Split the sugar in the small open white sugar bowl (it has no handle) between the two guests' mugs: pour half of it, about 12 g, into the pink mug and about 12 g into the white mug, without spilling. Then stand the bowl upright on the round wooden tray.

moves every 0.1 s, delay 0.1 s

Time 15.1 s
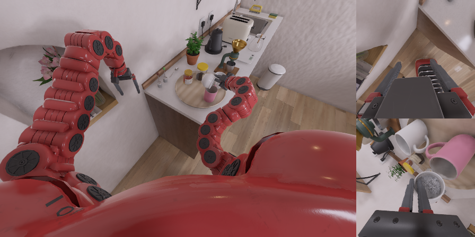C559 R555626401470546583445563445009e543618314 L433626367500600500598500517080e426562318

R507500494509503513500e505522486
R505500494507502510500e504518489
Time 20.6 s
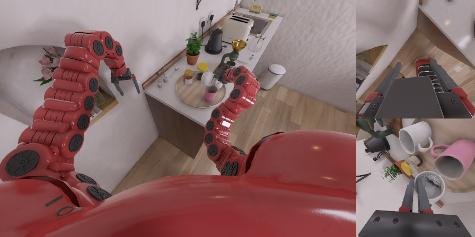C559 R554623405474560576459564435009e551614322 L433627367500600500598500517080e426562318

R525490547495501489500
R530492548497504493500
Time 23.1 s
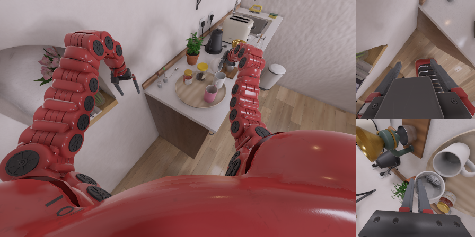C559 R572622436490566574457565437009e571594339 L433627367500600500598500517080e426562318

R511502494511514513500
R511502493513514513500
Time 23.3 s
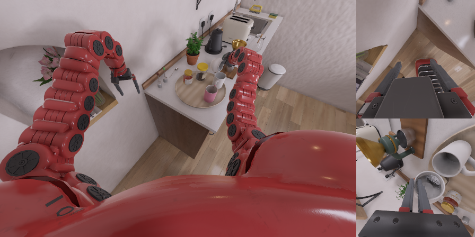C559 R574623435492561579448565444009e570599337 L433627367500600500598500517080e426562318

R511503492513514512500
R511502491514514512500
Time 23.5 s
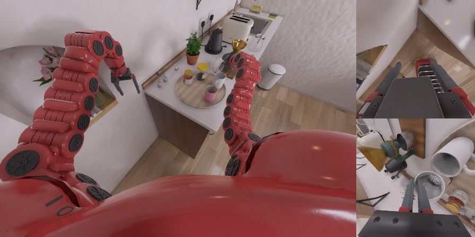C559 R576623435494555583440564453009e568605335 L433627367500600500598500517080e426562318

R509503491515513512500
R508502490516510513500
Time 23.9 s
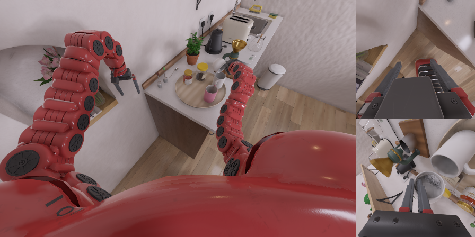C559 R579625432499541591426561472009e563617329 L433627367500600500598500517080e426562318

R506498492515505509500
R505500492513503509500
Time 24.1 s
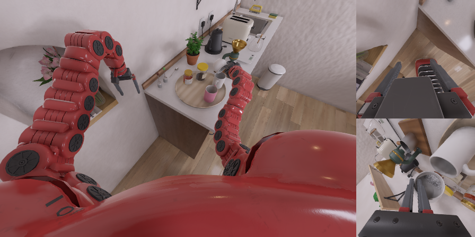C559 R580625431500533594422559479009e562622325 L433627367500600500598500517080e426562318

R504498493513502508500
R503500493512502508500
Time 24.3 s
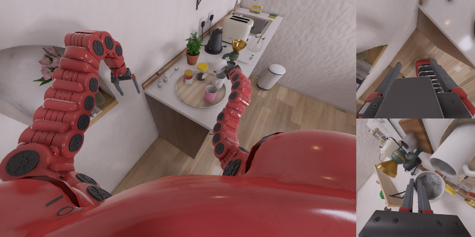C559 R581625430500526597419556485009e561626323 L433627367500600500598500517080e426562318

R503500493512501507500
R502500494511501507500
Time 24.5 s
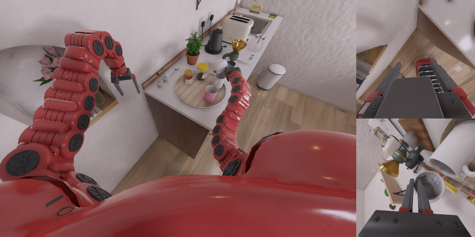C559 R581625429500520598416554489009e560629321 L433627367500600500598500517080e426562318

R503499494510501506500
R503499494509501506500
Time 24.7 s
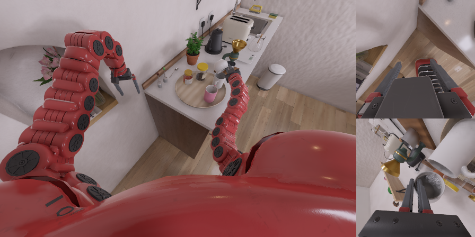C559 R582625428500514599414551493009e560632319 L433627367500600500598500517080e426562318

R502500494509501505500
R502500495509500505500
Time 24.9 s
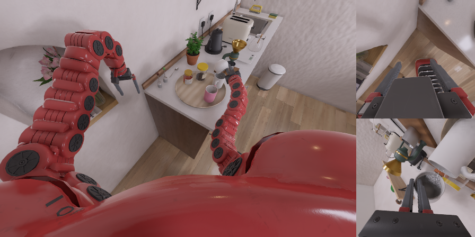C559 R582626428500510599413549495009e560634317 L433627367500600500598500517080e426562318

R502501495509500505500
R502501496508500505500
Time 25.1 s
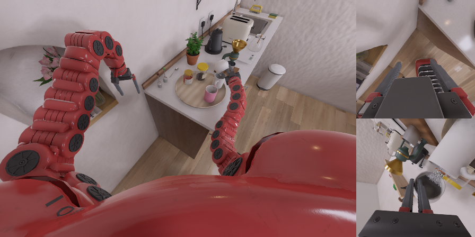C559 R582626427500504600412547498009e560636316 L433627367500600500598500517080e426562318

R502500496508500505500
R502499496507500504500
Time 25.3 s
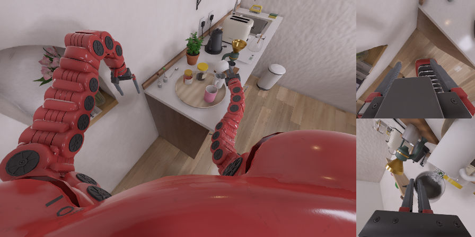C559 R583627426500500600410545500009e560638315 L433627367500600500598500517080e426562318

R501499496506500504500
R501499496505500504500
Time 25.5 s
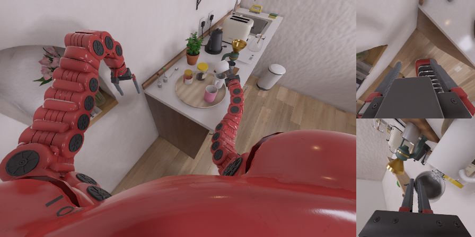C559 R583627426500496600409542501009e561640314 L433627367500600500598500517080e426562318

R501499497505500503500
hold
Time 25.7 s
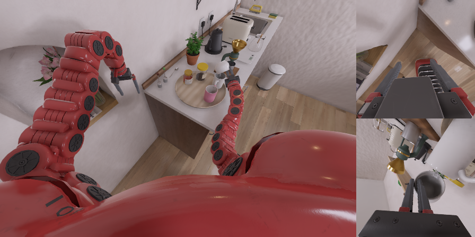C559 R583627426500494600409541502009e561641314 L433627367500600500598500517080e426562318

R501498498
hold
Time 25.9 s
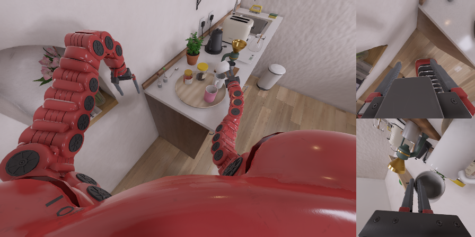C559 R583627426500492600408540503009e561642313 L433627367500600500598500517080e426562318

hold
hold
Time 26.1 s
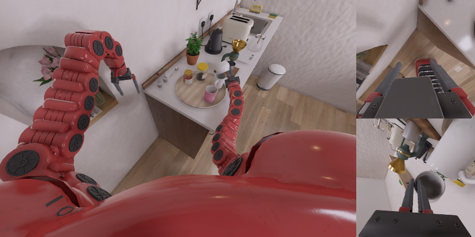C559 R584627425500492600408540503009e561642313 L433627367500600500598500517080e426562318

hold
hold
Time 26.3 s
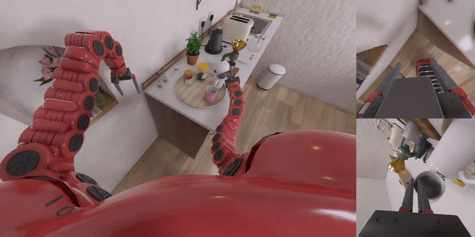C559 R584627425500492600408540503009e561642313 L433627367500600500598500517080e426562318

R497493501496500498500
R495488503491500495500e493481510
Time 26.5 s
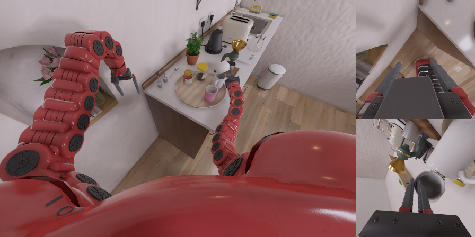C559 R584627425500492600408540503009e561642313 L433627367500600500598500517080e426562318

R492481506483500490500
R492477507477500486500
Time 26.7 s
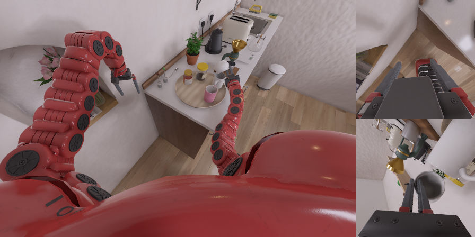C559 R582626426499497600410543501009e561640314 L433627367500600500598500517080e426562318

R489478507473501483500
R487480506471501483500
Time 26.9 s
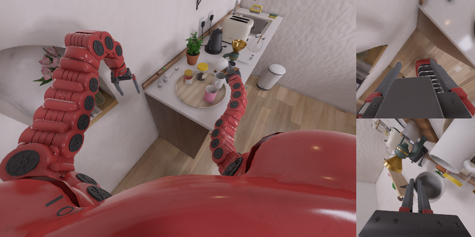C559 R581623427499506600412548496009e559634317 L433627367500600500598500517080e426562318

R486482504471502483500
R482482503471501482500
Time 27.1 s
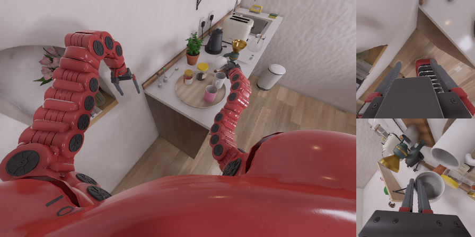C559 R578619429501525597419557486008e557626322 L433627367500600500598500517080e426562318

R479483502471499482500
R476484502472497482500
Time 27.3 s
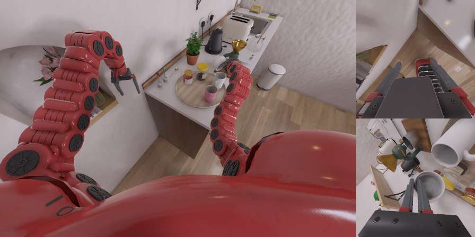C559 R575617430504541591425562476008e556618327 L433627367500600500598500517080e426562318

R474486501472494482500
R472489500473491482500
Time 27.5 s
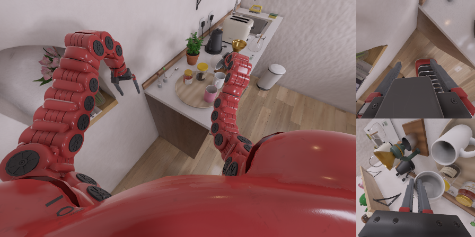C559 R571615430507554584432564465008e554609332 L433627367500600500598500517080e426562318

R470491499474488481500
R470492498476485481500
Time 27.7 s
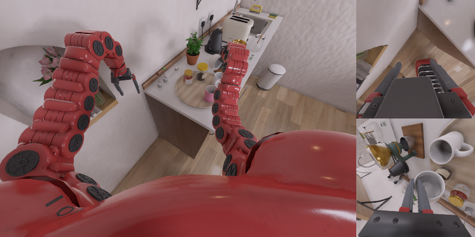C559 R567614431510565575441565452008e552600338 L433627367500600500598500517080e426562318

R470494496479483481500
R469496495481480481500
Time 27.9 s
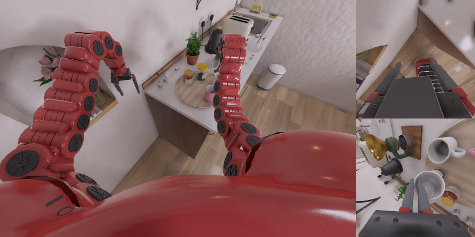C559 R562613431512574567452563439008e551590342 L433627367500600500598500517080e426562318

R468499493483478481500e492456510
R468500492485476481500
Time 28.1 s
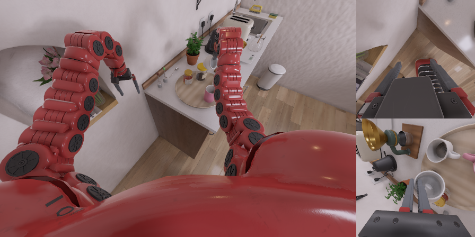C559 R557613431513579560466560428008e549583344 L433627367500600500598500517080e426562318

R469501490487474481500
R470502487489473481500
